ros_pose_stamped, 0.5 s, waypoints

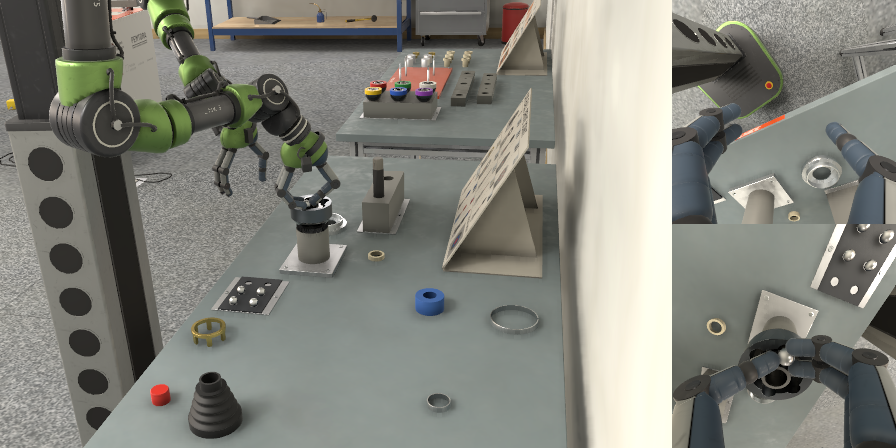R 313 35 135, -1 0 -100, -96 -28 1, 6, tips 0 -13 129, 12 10 130, -12 11 130. L 135 260 101, 0 0 -100, 65 76 0, 87, tips 0 53 145, 12 -51 147, -12 -51 147. Base. Camera 523 -1303 706, -11 91 -41, 99 9 -5
right_pose: {position: {x: 0.3127, y: 0.0355, z: 0.1350}, orientation: {x: 0.801, y: -0.598, z: -0.003, w: 0.002}}
right_gripper: {position: 0.0061}
right_thumb: {thumb_x: 0.0000, thumb_y: -0.0127, thumb_z: 0.1285}
right_index: {index_x: 0.0115, index_y: 0.0104, index_z: 0.1303}
right_middle: {middle_x: -0.0115, middle_y: 0.0107, middle_z: 0.1304}
left_pose: {position: {x: 0.1352, y: 0.2603, z: 0.1009}, orientation: {x: -0.346, y: -0.938, z: 0.001, w: 0.000}}
left_gripper: {position: 0.0871}
left_thumb: {thumb_x: 0.0000, thumb_y: 0.0528, thumb_z: 0.1451}
left_index: {index_x: 0.0115, index_y: -0.0514, index_z: 0.1467}
left_middle: {middle_x: -0.0115, middle_y: -0.0513, middle_z: 0.1468}
base: {forward: 0.0000, left: 0.0000, turn_left: 0.000}

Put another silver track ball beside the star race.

right_pose: {position: {x: 0.3125, y: 0.0356, z: 0.1324}, orientation: {x: 0.801, y: -0.598, z: -0.003, w: 0.000}}
right_gripper: {position: 0.0069}
right_thumb: {thumb_x: 0.0000, thumb_y: -0.0137, thumb_z: 0.1285}
right_index: {index_x: 0.0115, index_y: 0.0115, index_z: 0.1304}
right_middle: {middle_x: -0.0115, middle_y: 0.0118, middle_z: 0.1305}
left_pose: {position: {x: 0.1351, y: 0.2603, z: 0.1009}, orientation: {x: -0.346, y: -0.938, z: 0.001, w: 0.000}}
left_gripper: {position: 0.0874}
left_thumb: {thumb_x: 0.0000, thumb_y: 0.0527, thumb_z: 0.1451}
left_index: {index_x: 0.0115, index_y: -0.0518, index_z: 0.1467}
left_middle: {middle_x: -0.0115, middle_y: -0.0520, middle_z: 0.1468}
base: {forward: 0.0002, left: 0.0000, turn_left: 0.000}
